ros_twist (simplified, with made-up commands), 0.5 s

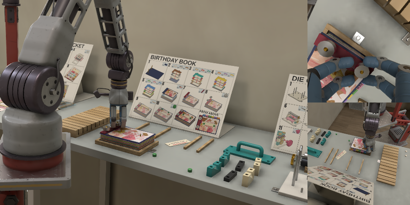R 556 368 47, 0 1 -100, 4 100 1, 14, tips 18 -15 131, 18 15 131, -18 15 131, -18 -15 130. Base. Camera 376 -1099 557, 20 94 -27, 98 -19 6

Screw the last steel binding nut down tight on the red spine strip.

twist: {linear: {x: -0.002, y: 0.011, z: 0.003}, angular: {x: 0.00, y: 0.00, z: 0.07}}
gripper: {position: 0.031}
thumb: {thumb_x: 0.000, thumb_y: -0.014, thumb_z: 0.002}
index: {index_x: 0.000, index_y: 0.016, index_z: 0.000}
middle: {middle_x: 0.000, middle_y: 0.018, middle_z: 0.000}
ring: {ring_x: 0.000, ring_y: -0.015, ring_z: 0.001}
cmd_vel: {linear: {x: 0.000, y: 0.000}, angular: {z: 0.000}}
